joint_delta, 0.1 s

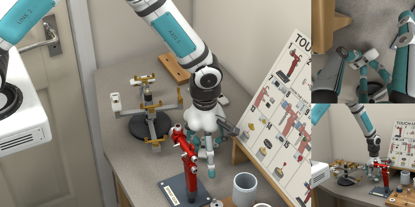R joints 17 40 109 1 31 -162, 541 -148 32, 0 0 -100, -81 58 0, 27, tips 0 -20 146, 101 -33 139, 13 18 146, -12 19 146, -102 -33 139. Torso joints 758. Base. Camera 68 -989 1030, 28 70 -66, 91 -41 -4

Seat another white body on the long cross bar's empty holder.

R495445516499540505485t500508496i494502504m497493497r503493497l503501502 B500500500
